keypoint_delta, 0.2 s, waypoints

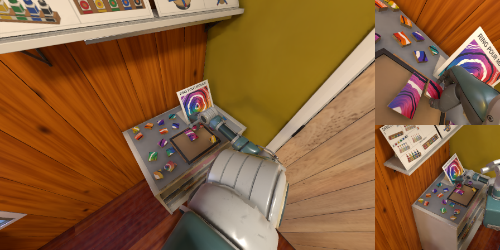R 47 639 544, 5 99 8, -57 -4 82, 26, tips 15 19 125, 14 73 125, 7 45 63, -10 43 56, -22 42 50. Base. Head -53 49. Camera 1556, 0 76 65, 100 0 0

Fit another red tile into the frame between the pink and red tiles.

R499500500492499512510501486t501509499i501491498m500500500r500500500l500500500 B500500500 E500499
